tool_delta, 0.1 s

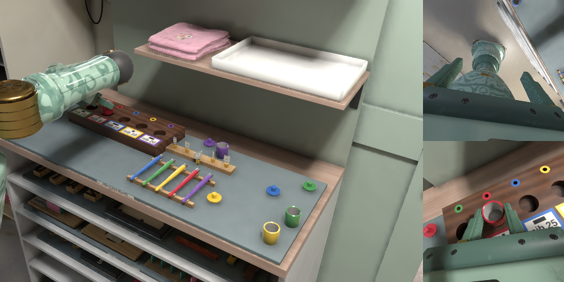R -336 657 1304, 54 65 53, 70 0 -72, 39. L -658 396 1011, 0 100 0, 99 0 13, 110. Base. Camera 1609, 2 52 85, 100 -5 0

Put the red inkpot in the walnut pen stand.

R494500504500500500490 L500500500 B500500500
